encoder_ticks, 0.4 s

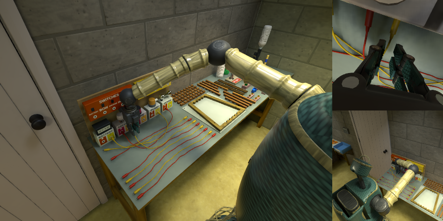R joints 102 2 61 79 -69 -66 64, 762 198 58, -3 0 -100, 10 -100 0, 20. Torso joints 622. Camera 100 458 762, 63 -46 -63, -59 -81 1
3209,2066,2741,2944,1259,1300,2771,20,622

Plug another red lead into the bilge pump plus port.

3282,2172,2707,3102,1263,1337,3024,20,622
